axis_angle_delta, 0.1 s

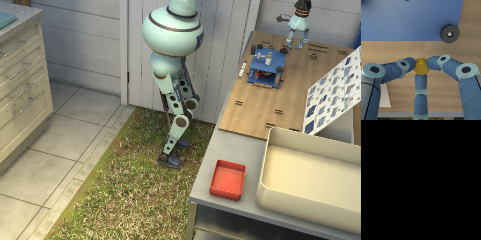R 556 -194 996, 0 0 -100, 52 86 0, 16, tips 0 -16 146, 15 9 146, -12 7 146. Base. Camera 443 -1948 1755, -17 79 -59, 96 27 8

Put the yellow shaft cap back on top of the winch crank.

position: -3.6 -3.6 2.3; rotation: 0.06 0.70 0.71 0.7; gripper: 0.2; thumb: 0.0 1.2 -0.6; index: -1.6 -0.9 -0.9; middle: 1.6 -0.9 -0.9
base: 0.0 0.0 0.0
